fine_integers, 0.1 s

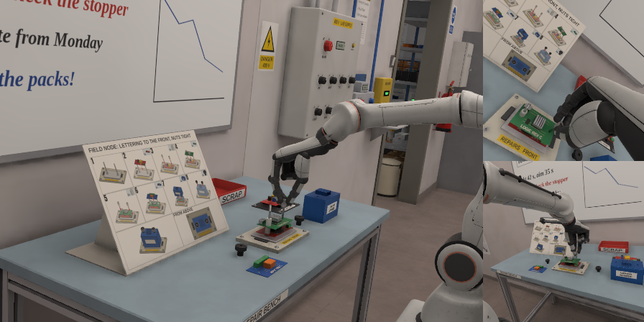R 546 9 111, 6 0 -100, 100 0 6, 4, tips 21 53 177, 34 77 178, 9 78 178, -14 58 86, -30 57 78. Base. Camera -67 1358 513, 48 -85 -21, -85 -51 10
54589,882,11092,21939,21887,594,362,2127,5252,17705,3366,7710,17838,904,7779,17794,-1428,5782,8596,-3038,5713,7796,0,0,0

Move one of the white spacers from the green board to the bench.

54612,824,13649,21933,21912,558,0,2206,5758,17589,3367,7402,17842,892,7592,17770,-1428,5882,8396,-3038,5713,7596,5,0,-1
